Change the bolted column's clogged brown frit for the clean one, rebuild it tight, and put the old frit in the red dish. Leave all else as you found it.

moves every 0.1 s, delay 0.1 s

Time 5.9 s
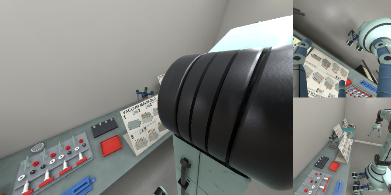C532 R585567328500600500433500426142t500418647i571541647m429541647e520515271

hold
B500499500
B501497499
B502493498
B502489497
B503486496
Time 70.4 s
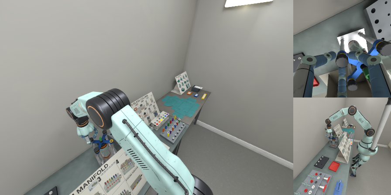C532 R406647353500600500599500483032t500477646i521512646m479512647e472547311

R500500500500511500500t500505500m504497500
Rt500502500i497498500m502499500
R500500500i499500500m502499499
R500500500500496500500t500510496i489494495m512493494
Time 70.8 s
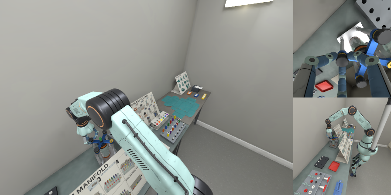C532 R406647353500600500594500465027t500479647i519511647m481511647e472548311

R500500500500477500500t500518491i480489488m521487487
R500500500500456500500t500516492i482489490m519488489
R500499500500447500500t500511495i488492494m515492493
R500499500500446500500t500511495i488491493m516492492
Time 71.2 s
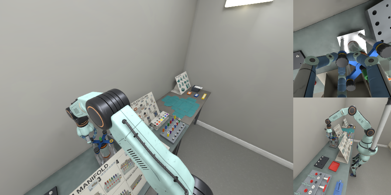C532 R406647353500600500600500508024t500481646i516511646m482510646e472548311

R500499500500446500500t500513494i487490492m517492491
R500499500500445500500i486489491m519491490
R500499500500445501500i486490492m518491491
R500499500500445501500
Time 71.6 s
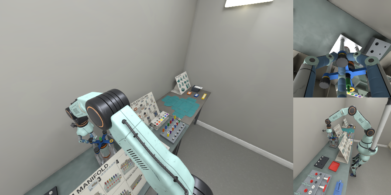C532 R406647353500600500562500579024t500481646i516510645m482510646e472548311

R500499501500445500500
R500499501500445500500
R500499501500445500500
R500499501500445500500t500513494i487490493m517492492
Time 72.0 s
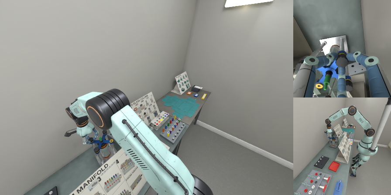C532 R406647353500600500484500599024t500480646i517510646m482510646e472548311

R500499501500445500500
R500499501500445500500
R500499501500445500500
R500499501500445500500
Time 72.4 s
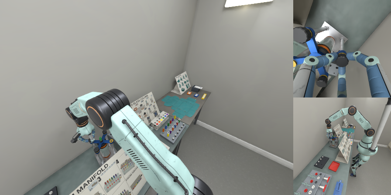C532 R406647353500600500416500554024t500480646i517510646m483510646e472548311

R500499501500445501500
R499499501500445501500
R499499501500445500500
R499499501500445500500
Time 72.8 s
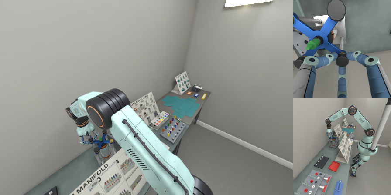C532 R406647353500600500403500474024t500480646i518509646m483510646e472547311

R499500500500445500500
R499499500500445500500
R499499501500446500500
R499500501500446501500
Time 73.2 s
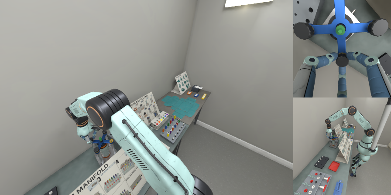C532 R406647353500600499454500411024t500480646i518509646m483510646e472548311

R500499500500445501500
R500499500501445500500
R499500500501445500500
R499499500500449500500t500510496i489492494m511493494
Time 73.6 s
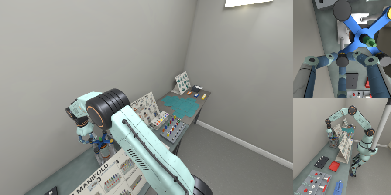C532 R406647353500600500544500410024t500480646i518510646m483510646e472547311

R500499501500465500500t500503498i496497498m504498498
R500500501500487500500t500499500i501500500m499500500
R499500500500518500500t500497500i503501500m498501500
R500500500500543500500t500495500i505502500m496502500
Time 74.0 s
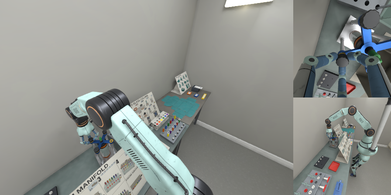C532 R406647353500600500566500425027t500479646i519511646m481511647e472548311

R500500500500554500500t500493500i505503500m495502500
R500500500500555500500t500495500i504503500
R500500500500555500500i502502500
R500500500500555500500i500501500
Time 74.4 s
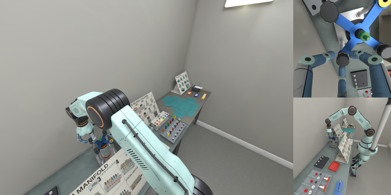C532 R406647353500600500492500400038t500473646i524513646m477514647e472548311

R500500500500555500500
R500500500500555500500
R500500500500555500500
R500500500500555500500
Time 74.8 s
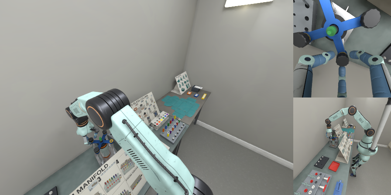C532 R406647353500600500421500439039t500473646i524514646m476514647e472547311

R500500500500556500500
R500500500500555500500
R500500500500555500500
R500500500500555500500
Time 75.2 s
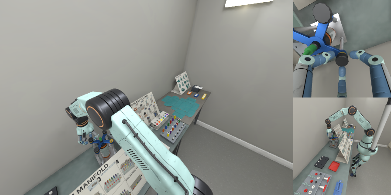C532 R406647353500600500404500528039t500473646i524514646m476514647e472547311

R500500500500556500500
R500500500500555500500
R500500500500554500500
R500500500500555500500
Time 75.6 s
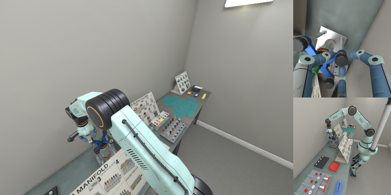C532 R406647353500600500447500585039t500473646i524514646m476514647e472548311

R500500500500555500500
R500500500500555501500
R500500500500556501500
R500500500500556500500
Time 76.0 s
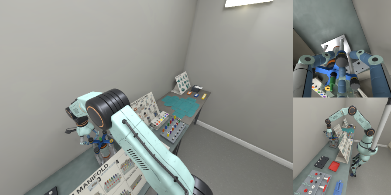C532 R406647353500600500528500596039t500473646i524514646m476514647e472548311

R500500500500554500500
R500500500500555500500
R500500500500556500500
R500500500500555500500t500504500i496498500m505497500
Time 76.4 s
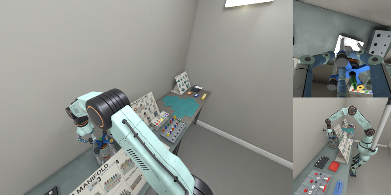C532 R406647353500600500590500544039t500473646i524514646m476514647e472547311

R500500500500555500500
R500500500500551500500t500504500i496498500m505497500
R500500500500532500500t500504500i496497500m505497499
R500500500500512500500t500504500i496497500m501499499
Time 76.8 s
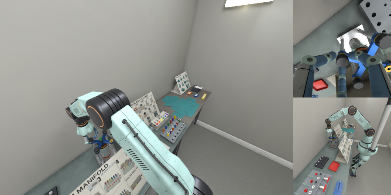C532 R406647353500600500595500469030t500477646i520512646m480512647e472547311

Rt500504500i496497500
Rt500499500i499500499m501499499
R500500500500495500500t500504498i494497497m508495497
R500500500500476500500t500507497i490494495m512492495
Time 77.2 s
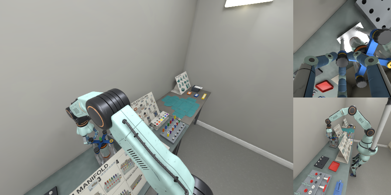C532 R406647353500600500594500465028t500479647i518511647m480512647e472547311

R499499500500457500500t500509496i488493494m513492494
R499499500500448500500t500508497
R500499500500445500500t500509496i488491493m514494493
R500499500500445500500t500510496i487490493m516493492
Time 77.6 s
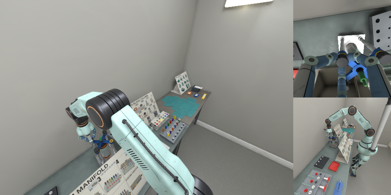C532 R406647353500600500596500529024t500480646i516511646m481510646e472548311

R500499500500445500500t500511495i486489492m518492491
R500499500500445500500
R500499500500445500500m518493491
R500499501500446500500m518493492
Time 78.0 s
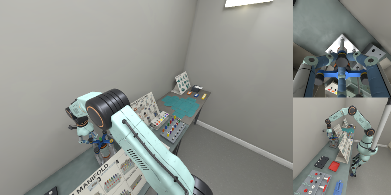C532 R406647353500600500543500590024t500480646i517510646m482509646e472548311

R500499501500445500500
R500499501500445500500
R499499501500445500500
R499499501500445500500
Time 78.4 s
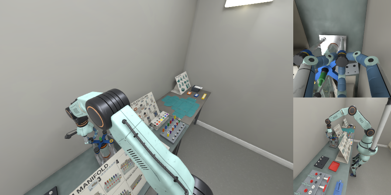C532 R406647353500600500463500593024t500480646i517509646m482509646e472548311

R500499500500445500500
R500499500500445500500
R499499501500445500500
R500499501500445500500
